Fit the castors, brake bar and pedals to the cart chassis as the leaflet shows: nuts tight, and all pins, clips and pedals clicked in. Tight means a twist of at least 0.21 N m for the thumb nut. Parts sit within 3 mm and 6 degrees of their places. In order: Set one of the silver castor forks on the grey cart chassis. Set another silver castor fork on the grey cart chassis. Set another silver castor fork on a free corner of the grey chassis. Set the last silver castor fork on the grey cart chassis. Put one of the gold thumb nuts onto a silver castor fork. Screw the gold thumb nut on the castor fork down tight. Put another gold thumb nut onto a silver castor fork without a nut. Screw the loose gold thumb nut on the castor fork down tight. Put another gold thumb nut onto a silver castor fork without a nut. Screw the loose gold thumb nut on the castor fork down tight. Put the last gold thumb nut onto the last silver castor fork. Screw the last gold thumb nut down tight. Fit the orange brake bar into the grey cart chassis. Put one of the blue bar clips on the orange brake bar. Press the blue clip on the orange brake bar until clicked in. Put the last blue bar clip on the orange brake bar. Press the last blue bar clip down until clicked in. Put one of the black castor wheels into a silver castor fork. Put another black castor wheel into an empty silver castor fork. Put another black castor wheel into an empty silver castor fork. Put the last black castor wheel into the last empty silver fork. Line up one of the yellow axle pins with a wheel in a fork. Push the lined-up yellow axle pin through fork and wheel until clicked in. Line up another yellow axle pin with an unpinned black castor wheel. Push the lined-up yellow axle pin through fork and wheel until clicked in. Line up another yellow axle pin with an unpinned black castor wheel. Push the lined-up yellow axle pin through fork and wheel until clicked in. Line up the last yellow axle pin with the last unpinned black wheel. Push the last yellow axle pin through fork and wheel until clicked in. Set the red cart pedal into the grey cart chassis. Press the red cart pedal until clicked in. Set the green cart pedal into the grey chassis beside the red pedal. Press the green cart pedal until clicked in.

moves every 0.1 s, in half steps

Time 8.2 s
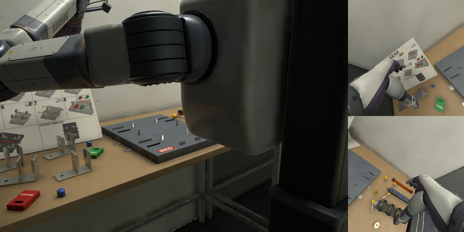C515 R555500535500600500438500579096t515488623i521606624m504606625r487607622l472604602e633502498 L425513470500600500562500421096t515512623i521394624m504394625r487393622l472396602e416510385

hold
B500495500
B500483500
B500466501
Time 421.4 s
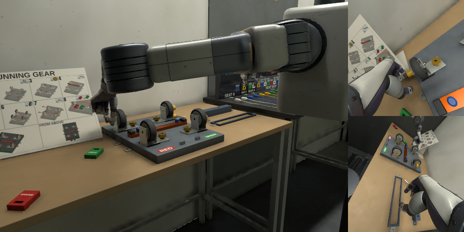C515 R590544552500600499405500468019t515523624i515571625m507543574r490540566l479539560e694499550 L444564486500600500562500421015t515475625i516433625m506457574r490460566l479461559e481511388

R426534511 L540430451500530500500e510468439
R409546513502504501500 L574428437500542500500i499499501e518468419
R402554514e399468549 L591442426499548497500e526474408
R400558513500504500500e392482545 L603458421499554497500e534484407
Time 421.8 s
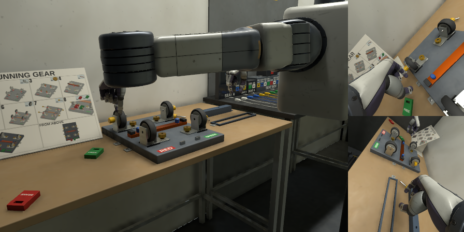C515 R573553554500600500405500470020t515523624i515571625m507543574r490540566l479539560e678490559 L458552474499600500538500407016t515475625i515432626m506457574r490460566l479461559e484505373

R398562514500504500500 L606464420499556497500e539488405
R399562515502504501500 L607468419498556499500e543488414
R402564514502504501500 L607472419498556499500
R405562513502504501500 L607476419499556497500
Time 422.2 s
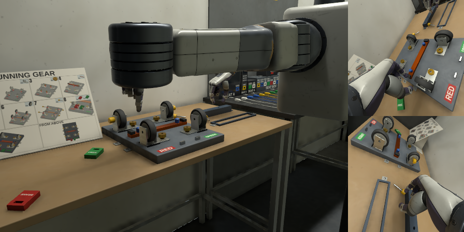C515 R554565557501600500404501473020t515523624i515571625m507543574r490540566l479539560e656490565 L479545458499600499502499400016t515475625i515432626m506457574r490460566l479461559e492503356

R412560512502504501500 L603480421499554497500
R434548510 L583488438499542497500
R460532508 L557496458499530497500
R479516505501502503500 L530500477499516497500
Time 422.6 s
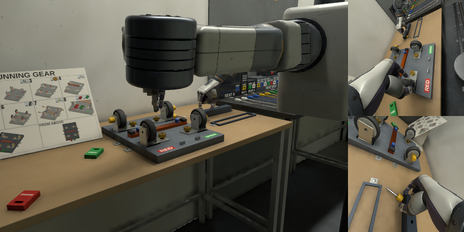C515 R542573558501600500403501474020t515523624i515571625m507543574r490540566l479539560e641494567 L493543447499600499476499403016t515475625i515432626m506457574r490460566l479461559e500502345

R492508502 L515500490501508498500
R496504503
L501500498
L500500500498500499500
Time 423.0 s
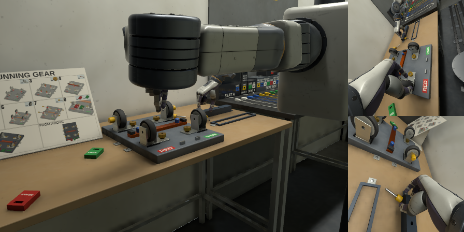C515 R541574559500600500403500475020t515523624i515571625m507543574r490540566l479539560e640494567 L494543446500600500474500403016t515475625i515432626m506457574r490460566l479461559e501501344

hold
L500500500
hold
hold
R496510498500506500500
